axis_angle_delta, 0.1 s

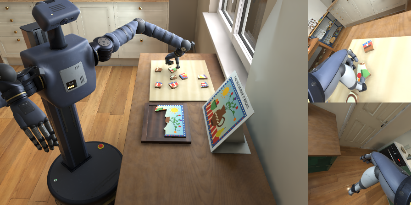R 420 -321 313, 0 0 -100, 100 0 0, 96, tips 15 -12 123, 21 106 124, 4 106 125, -13 107 122, -28 104 102. L 186 710 35, 0 0 -100, 100 -8 0, 35, tips 15 -12 111, 15 -81 112, 7 -44 74, -10 -40 66, -22 -39 60. Base. Camera 1071 -532 891, -51 60 -61, 77 64 -1

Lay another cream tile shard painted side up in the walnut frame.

right position: 0.0 0.0 0.0
left position: 0.1 0.0 -1.1; rotation: -0.14 0.35 -0.93 0.1; gripper: 3.5; thumb: 0.0 0.0 0.0; index: 0.0 0.0 0.0; middle: 0.0 0.0 0.0; ring: 0.0 0.0 -0.1; little: 0.0 0.0 -0.1
